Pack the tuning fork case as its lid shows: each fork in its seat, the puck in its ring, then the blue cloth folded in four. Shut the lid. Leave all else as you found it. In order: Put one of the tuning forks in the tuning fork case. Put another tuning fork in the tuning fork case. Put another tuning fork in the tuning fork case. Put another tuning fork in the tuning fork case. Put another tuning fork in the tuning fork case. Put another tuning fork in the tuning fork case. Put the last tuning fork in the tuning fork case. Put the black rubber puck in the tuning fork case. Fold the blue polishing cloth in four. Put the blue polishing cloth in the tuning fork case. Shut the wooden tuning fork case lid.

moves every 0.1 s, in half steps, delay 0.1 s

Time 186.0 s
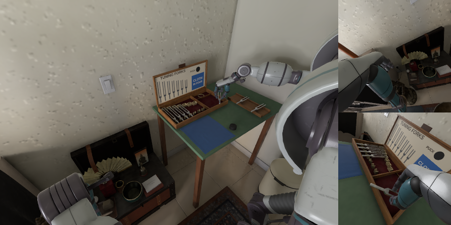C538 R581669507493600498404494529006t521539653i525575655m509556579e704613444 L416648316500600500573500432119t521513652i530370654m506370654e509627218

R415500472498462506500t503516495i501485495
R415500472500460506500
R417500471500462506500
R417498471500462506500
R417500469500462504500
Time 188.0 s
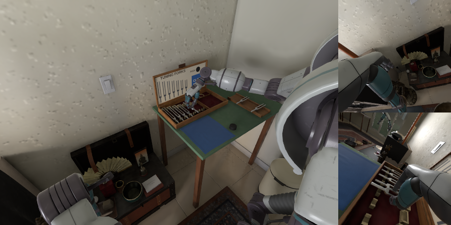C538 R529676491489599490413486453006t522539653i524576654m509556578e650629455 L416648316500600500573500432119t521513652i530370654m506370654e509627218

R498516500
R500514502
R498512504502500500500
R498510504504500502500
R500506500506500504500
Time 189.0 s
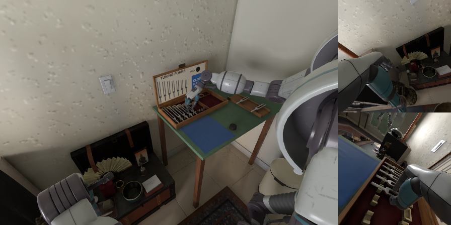C538 R528680492487599494413485454006t522539653i524576654m509556578e652631453 L416648315500600500573500432119t521513652i530370654m506370654e509627218

hold
Rt501508498i501492498
R500502500t500501500i500499500
Rt500499500i500501500
hold
Rt500499500i500501500
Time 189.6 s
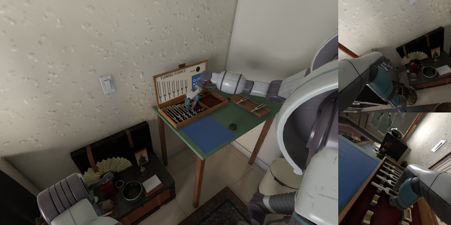C538 R528681492487599494413485453009t522537653i524577655m509556578e652631453 L416648315500600500573500432119t521513652i530370654m506370654e509627218

Rt500499500i500501500
Rt500498500i499502500
Ri500503500
hold
Rt501500500
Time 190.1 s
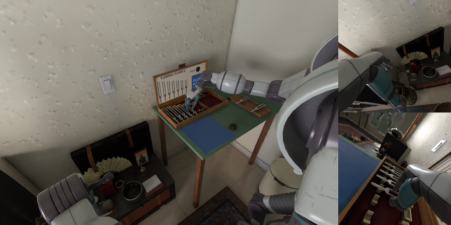C538 R528681492486599494413485454011t522535653i524578654m509556578e652631453 L416648316500600500573500432119t521513652i530370654m506370654e509627218

Ri499503500
Ri499504500
R500500500t500501500
R500500500
R500490500i499504501
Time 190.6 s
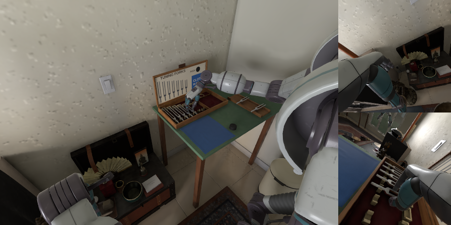C538 R529681492487599494413485454011t522536653i523579654m509556578e652631453 L416648316500600500573500432119t521513652i530370654m506370654e509627218

R502472500
R506454502
R510446502500502500500m500499502
R528452500500510500500t499499500i500499500m500499507
R558470499500520498500
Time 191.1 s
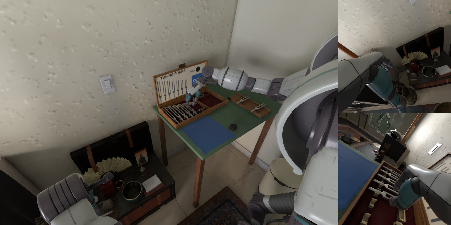C538 R531670492486599495411486456012t522536653i523582655m509555581e657627455 L416648315500600500573500432119t521513652i530370654m506370654e509627218

R584488497498530496500i500499500m500500506
R602496496498536496500
R608500494498538498500m500500503
R610502494498538498500m500500503
R606502494498538496500
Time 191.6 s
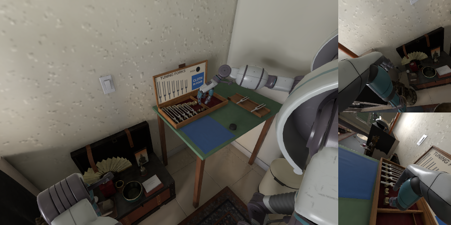C538 R557668491488599498402488487012t522535653i523581655m509555588e689621448 L416648316500600501573500432119t521513652i530370654m506370654e509627218

R600502496498536496500m500500503e612438474
R592502496498532496500m500500503e602428478
R586502496498530496500
R580500495498530498500m500500502e575456463
R582502495498530498500m500500502e563504433
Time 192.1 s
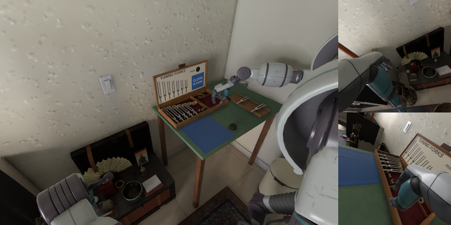C538 R582668490490600499402491517012t522535653i523581655m509554592e715605440 L416648316500600501573500432119t521513652i530370654m506370654e509627218

R588500496500530496500e550550401
R596502496500534494500e546552391
R604502494498536494500e548530395
R608502496498538494500
R608504496498540494500
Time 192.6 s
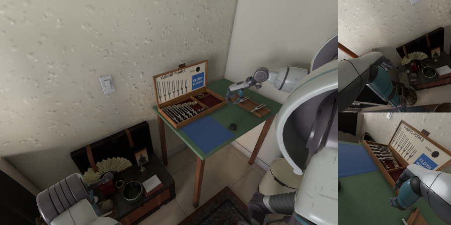C538 R608668489493600500412493547012t522535653i523581655m509554593e728614413 L416648315500600501573500432119t521513652i530370654m506370654e509627218

R608502496500540492500
R608502496500538492500
R608502494498538494500
R606502494498538494500
R600504496498536494500
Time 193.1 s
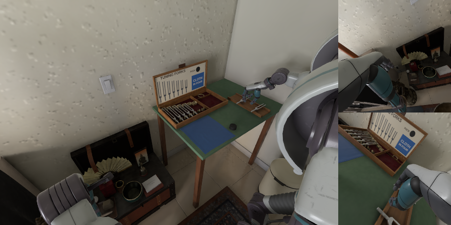C538 R637668487497600501434498575012t522535653i523581655m509554593e736617387 L416648315500600501573500432119t521513652i530370654m506370654e509627218

R584508497498532494500
R564514497500524496500
R536522499500514496500
R516528500
R504518500500502498500
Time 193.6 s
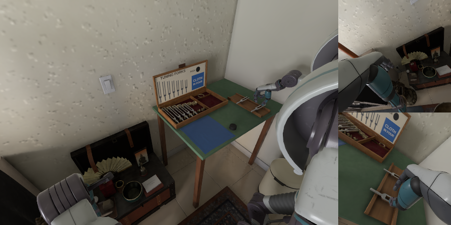C538 R651672487500600500449500586012t522535653i523581655m509554593e736619375 L416648315500600500573500432119t521513652i530370654m506370654e509627218

hold
hold
R500512496500502500500
R502522492500506500500
R502526494
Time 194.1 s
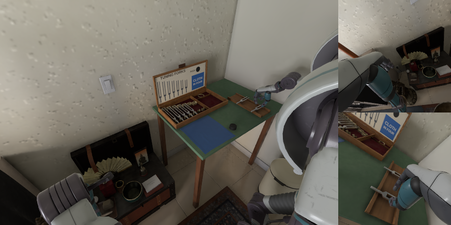C538 R651675486500600500451500587012t522535653i523581655m509554593e735621373 L416648315500600500573500432119t521513652i530370654m506370654e509627218

R500522498
R500518500
R500516500
R500512500
R500508500
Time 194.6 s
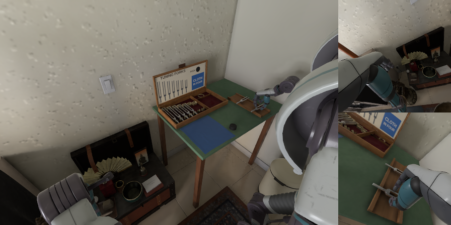C538 R651680486500600500452500588012t522535653i523581655m509554593e734623372 L416648316500600500573500432119t521513652i530370654m506370654e509627218

R500504500
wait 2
Rt500501500i500499500
Rt500504500i501495500
hold
Rt500504500i501495500
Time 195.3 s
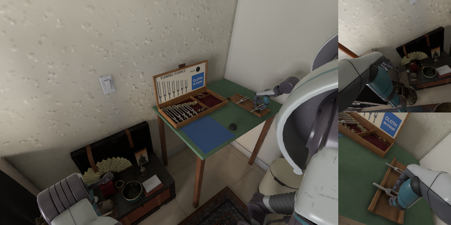C538 R651680486500600500452500588008t522538653i524578655m509554593e733623371 L416648315500600500573500432119t521513652i530370654m506370654e509627218

Rt499500500i500499500
Rt500506498i500494498m500500498
Rt501512496i502488496m500499496
Rt502516495i503484495
R500496500m500500496
R500476500m500500496
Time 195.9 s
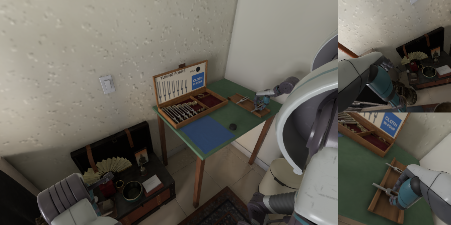C538 R652680486500600500452500588005t522540652i524576655m509554589e734623371 L416648316500600500573500432119t521513652i530370654m506370654e509627218

R496454500500498500500m500500496
R480446500500492500500m500500496
R462452503498484502500m500500496
R438470507500474504500
R420490507500468504500m500500496
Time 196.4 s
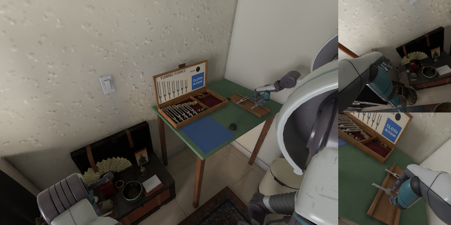C538 R646669486499600500445499583005t522540652i525576655m509554583e736618380 L416648315500600500573500432119t521513652i530370654m506370654e509627218

R410500508500464504500
R408500508500462504500
R406498506500460506500i501485495m500501498
R406500506498460506500
R404500506498462506500e472484597
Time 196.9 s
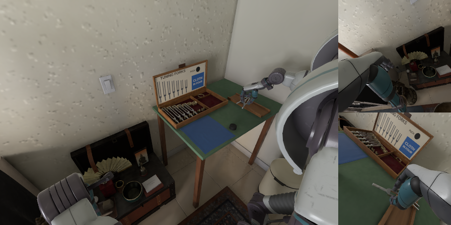C538 R622669488496600500420497560006t522540652i524576654m509555579e733613404 L416648316500600500573500432119t521513652i530370654m506370654e509627218

R406500508500462506500e464486595
R406500508500462508500e458486593
R406500508500462508500e452486593
R410500506500464506500e446490587
R414500506500464506500e445484583
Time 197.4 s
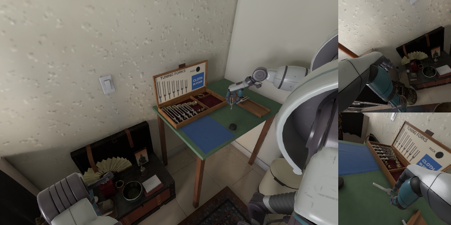C538 R597669489493600498404494529006t522540652i524576654m509555579e721609429 L416648315500600500573500432119t521513652i530370654m506370654e509627218

R416498507500466506500
R418500507498468506500e423542545
R416500505498466506500e402588518
R410500506500462506500e390584520
R404498508500462506500e389554534
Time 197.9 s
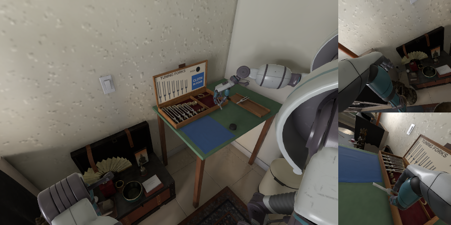C538 R575669491490599494401489497006t522540652i524576654m509555579e699621441 L416648316500600500573500432119t521513652i530370654m506370654e509627218

R404498508500462504500e389534542
R404500506500462504500
R406500508500462504500
R412502508500466504500
R422510509500472504500
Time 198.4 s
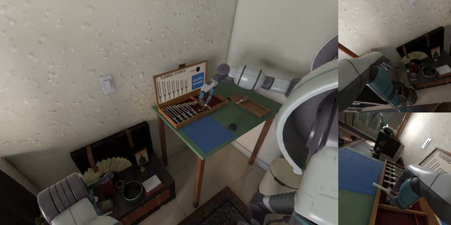C538 R549669493488599490408486463006t522540652i524576654m509555579e668628452 L416648316500600500573500432119t521513652i530370654m506370654e509627218

R440522511500478502500
R464526513500488500500
R484522510
R496512504
hold
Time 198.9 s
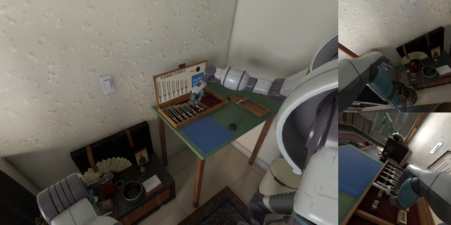C538 R538674495489599488414484451006t522540652i524576654m509555579e655629454 L416649316500600500573500432119t521513652i530370654m506370654e509627218

hold
hold
R498508500502502502500
R498514500502504502500
R500518500500504500500
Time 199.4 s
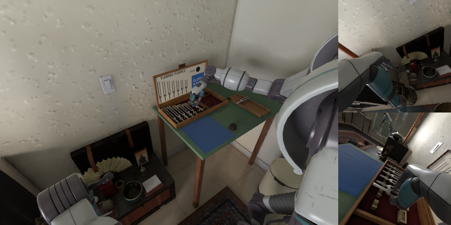C538 R538676495488599489414484452006t522540652i524576654m509555579e655630453 L416648316500600500573500432119t521513652i530370654m506370654e509627218

R498516502
R498514502
R498512502502500502500
R498508502504500502500
R500508500506500504500
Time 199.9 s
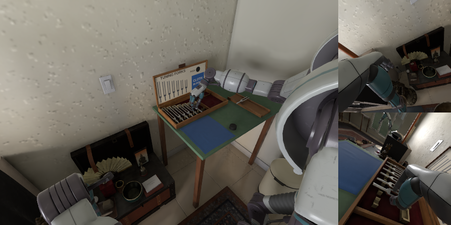C538 R537679496487599490413484453006t522540652i524576654m509555579e655631452 L416648316500600500573500432119t521513652i530370654m506370654e509627218

R500506498506500504500
R500508498506500504500
hold
hold
hold
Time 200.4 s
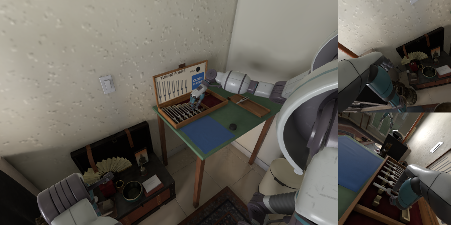C538 R537680496485599494414484452006t522539652i524576654m509555579e657632451 L416648315500600500573500432119t521513652i530370654m506370654e509627218

Rt502511497i502489497m500501500
R500502500t501504499i501496499m500501500
Rt500499500i500501500m500499500
Rm500499500
Rt500499500i500501500
Rt500499500
Rt500498500i499502500
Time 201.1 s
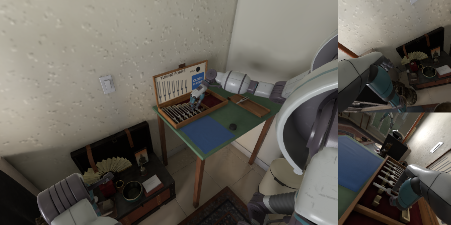C538 R537680496485599494414484452009t522537653i524577654m509555579e657632451 L416648315500600500573500432119t521513652i530370654m506370654e509627218

Ri499503500
hold
hold
Rt500501500i499503500
Ri499504500
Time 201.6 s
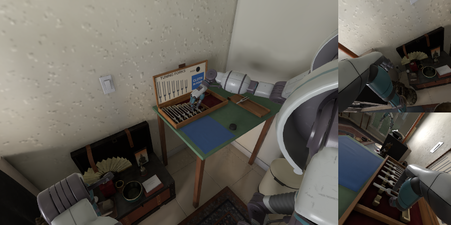C538 R538681496485599494414484452011t521535653i524578654m509555579e657632451 L416648316500600500573500432119t521513652i530370654m506370654e509627218

hold
Ri499504501
R500498500i499504501
R502482500
R504464502i499504501
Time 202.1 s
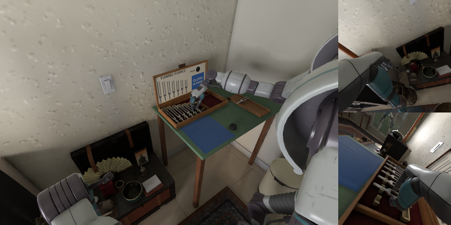C538 R538680496485599494414484452010t521536653i523579654m509555579e657631451 L416648316500600500573500432119t521513652i530370654m506370654e509627218

R508448502500502500500
R514446504500506498500t500499500i500500501m500499505
R534460505498514498500i500499500m500499508
R554480509498524498500t500498501i500499500m500498509
R572494513498532496500m500500504
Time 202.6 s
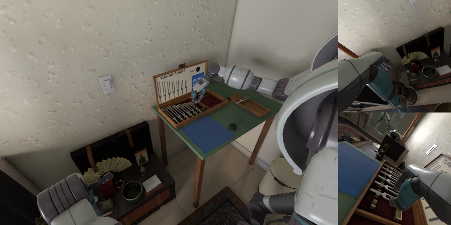C538 R543669497485599495410485459012t521536653i523582655m509553584e667628452 L416649315500600500573500432119t521513652i530370654m506370654e509627218

R582498515498536496500m500500503
R584500515498538496500m500500503
R584502515498538496500m500500503
R584500515498538496500m500500503
R584502515498538496500m500501502
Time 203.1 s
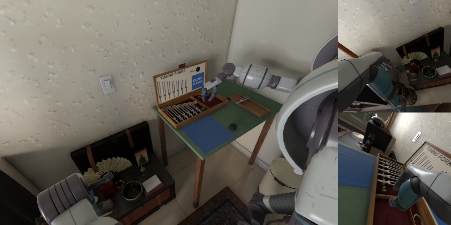C538 R565668501488599498401488491013t521534654i523582655m509553590e692622445 L416648315500600501573500432119t521513652i530370654m506370654e509627218

R584502515498538496500m500501502
R584500515498538496500
R582500515500538496500m500501501
R582502515500538496500
R584502515498538494500
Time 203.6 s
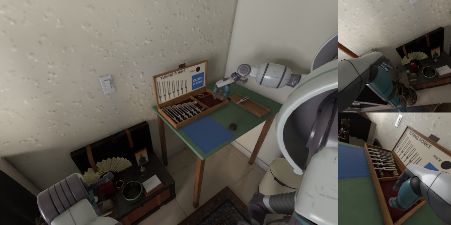C538 R587668505491600500404491527013t521534654i523582655m509554592e712615435 L416648315500600501573500432119t521513652i530370654m506370654e509627218

R584500517498538494500
R584502517500538494500e539506445
R582504515500538494500
R584502515498540494500
R582500515498538494500
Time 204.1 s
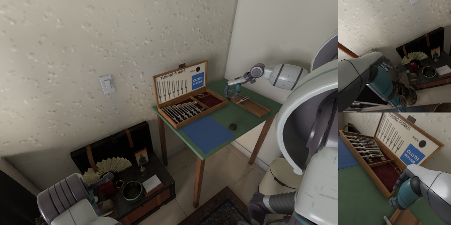C538 R610668509495600501419495559014t521534654i523582655m509554592e723616420 L416648315500600501573500432119t521513652i530370654m506370654e509627218

R582502515498538494500
R578504515498536494500
R568506513500532494500
R552510511500524494500
R532520505500516496500
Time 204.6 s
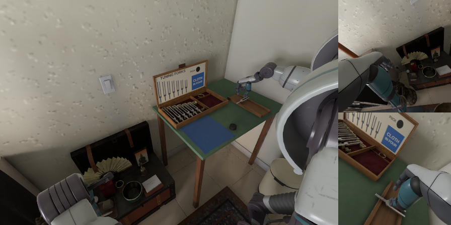C538 R630669513498600501442498581014t521534654i523582655m509554592e726620409 L416648315500600501573500432119t521513652i530370654m506370654e509627218

R516528504500508498500
R506522500
hold
R500500500500500498500
R500500500
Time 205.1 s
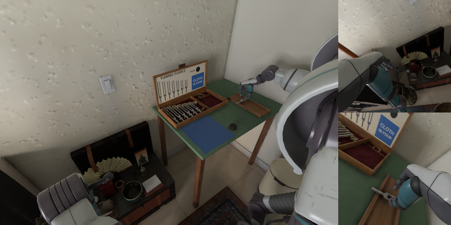C538 R633673513499600500446499584014t521534654i523582655m509554592e726621407 L416648316500600500573500432119t521513652i530370654m506370654e509627218

hold
R500502500
R500512498500502500500
R502522496
R502526496500502500500
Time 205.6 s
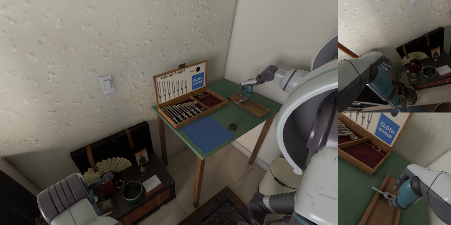C538 R633675513500600500447500585014t521534654i523582655m509554592e725622406 L416648315500600500573500432119t521513652i530370654m506370654e509627218

R500522498
R498520500
R500516500
R500512500
R500508500
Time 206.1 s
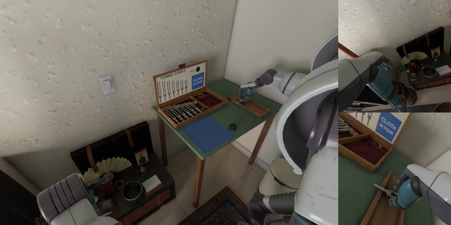C538 R633680513500600500448500585014t521534654i523582655m509554592e724624405 L416648316500600500573500432119t521513652i530370654m506370654e509627218

R500504500
hold
R500500500
hold
Rt500503500i500498500
Rt500507500i501495500
Ri501494500
Rt500502500i500499500
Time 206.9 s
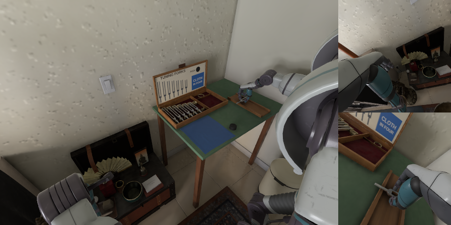C538 R633681513500600500448500585008t521539654i524578655m509554593e724624405 L416648315500600500573500432119t521513652i530370654m506370654e509627218

Rt501507498i501493498m500500499
Rt501513496i502488496m500499496
R500496500t501516495i502485495
R500476500i502484495m500500496
R498456500t502515495m500500496
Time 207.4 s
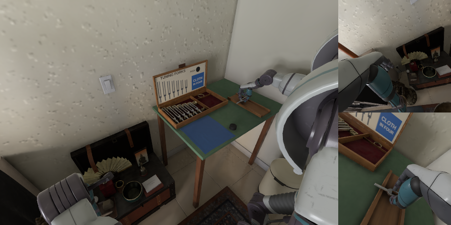C538 R633679513500600500448500585005t521540653i523577655m509554589e724624405 L416648316500600500573500432119t521513652i530370654m506370654e509627218

R486448498500492500500m500500496
R470452493498484500500m500500496
R454468491498476500500m500500496
R440488491498470498500
R432498489498464498500m500500496
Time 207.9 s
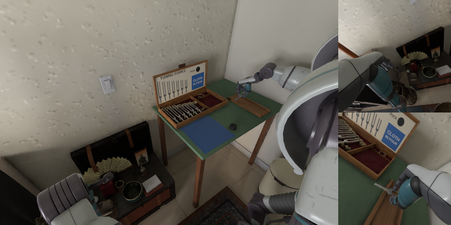C538 R624669511501600500434501575005t521540653i523577655m509554582e725617414 L416648315500600500573500432119t521513652i530370654m506370654e509627218

R428498489498462500500
R428500487498462500500
R428498485498462500500m500502498
R428498487498462502500
R428500487498462502500
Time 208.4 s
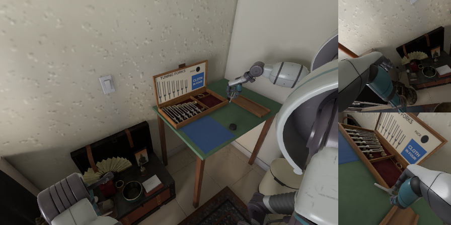C538 R605669507502600499412503548006t521541653i523577655m509556579e720610431 L416648315500600500573500432119t521513652i530370654m506370654e509627218

R426500487498464500500
R426500487500464500500e451506549
R426498485498462502500e445516543
R426500485498462502500e439520539
R426496487498462500500e433522537
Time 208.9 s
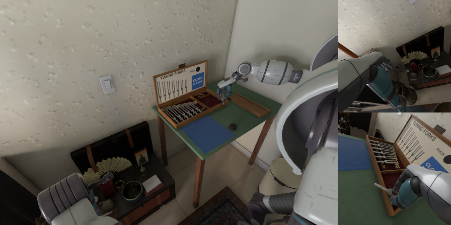C538 R586669504503600499401503516006t521541653i523577655m509556578e706611444 L416648316500600500573500432119t521513652i530370654m506370654e509627218

R428500487498462500500
R428500487498462500500
R426498487500462500500
R426498487500464500500
R428500485498464498500
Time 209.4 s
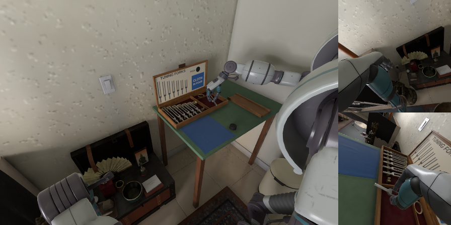C538 R566669500504600500402504481006t521541653i523577655m509556578e685618452 L416648316500600500573500432119t521513652i530370654m506370654e509627218

R430500487498464498500
R430500487498464500500
R438508491498468500500
R446518499500476498500
R464524505500486498500
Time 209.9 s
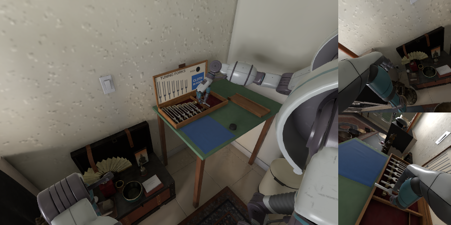C538 R549671498505600500412505453006t521541653i523577655m509556578e663622458 L416648315500600500573500432119t521513652i530370654m506370654e509627218

R480526506500492500500
R492516506500498500500
hold
hold
hold
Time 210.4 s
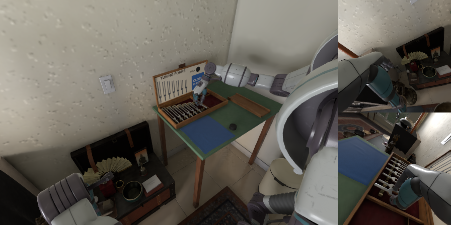C538 R546674499506600500414505450006t521541653i523577655m509556578e658623458 L416648316500600500573500432119t521513652i530370654m506370654e509627218

R502508502498504498500
R502516506494506496500
R500518504
R498514504496502498500
R498512504
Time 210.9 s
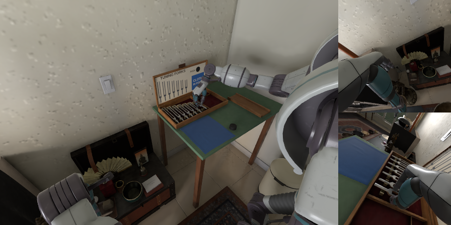C538 R547677500508600496412505452006t521541653i523577655m509556578e657624458 L416648316500600500573500432119t521513652i530370654m506370654e509627218

R496510504
hold
R498502500500500498500
R500502502
hold
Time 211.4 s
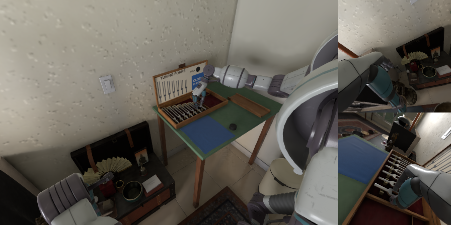C538 R546679500509599496412506452006t521541653i524577655m509556578e655624458 L416648315500600500573500432119t521513652i530370654m506370654e509627218

hold
Rt502511497i502488496
R500500500t501504499i501496499
Rt500499500i500501500
hold
Rt500499500i500501500
Rt500498500i500502500
Rt500497500i499503500
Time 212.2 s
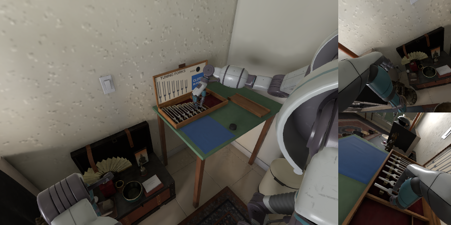C538 R546679500509600496412506452007t522540653i524578655m509556578e655624458 L416648315500600500573500432119t521513652i530370654m506370654e509627218

Rt500496500i499504500
Rt500495500
Rt500495501
Rt500494501i499505501
hold
